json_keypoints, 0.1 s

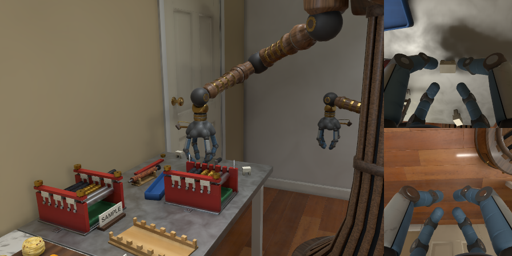R 421 -358 725, 0 -1 -100, 32 95 -1, 31, tips 0 -25 178, 26 0 179, 0 26 178, -26 0 179. L 461 551 830, 0 0 -100, 98 -18 0, 56, tips 0 38 179, 38 0 179, 0 -38 179, -39 0 179. Base. Camera -685 1362 1309, 81 -54 -23, -56 -83 -3
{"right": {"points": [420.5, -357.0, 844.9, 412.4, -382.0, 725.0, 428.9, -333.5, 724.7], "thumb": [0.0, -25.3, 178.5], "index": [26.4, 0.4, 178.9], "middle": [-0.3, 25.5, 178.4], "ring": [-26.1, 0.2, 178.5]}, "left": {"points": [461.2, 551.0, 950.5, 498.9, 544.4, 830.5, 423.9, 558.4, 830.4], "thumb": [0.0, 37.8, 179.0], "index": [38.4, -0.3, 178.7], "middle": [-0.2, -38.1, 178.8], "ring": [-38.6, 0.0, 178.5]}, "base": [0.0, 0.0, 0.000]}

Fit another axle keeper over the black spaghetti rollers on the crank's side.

{"right": {"points": [420.6, -356.8, 844.8, 412.5, -381.9, 725.0, 429.0, -333.4, 724.7], "thumb": [0.0, -25.6, 178.4], "index": [26.7, 0.0, 179.1], "middle": [-0.3, 25.4, 178.4], "ring": [-26.0, -0.3, 178.7]}, "left": {"points": [461.2, 551.6, 934.0, 494.7, 545.6, 814.0, 427.7, 558.7, 814.0], "thumb": [0.0, 33.8, 179.0], "index": [34.2, -0.3, 178.7], "middle": [-0.2, -33.9, 178.7], "ring": [-35.2, 0.0, 178.5]}}
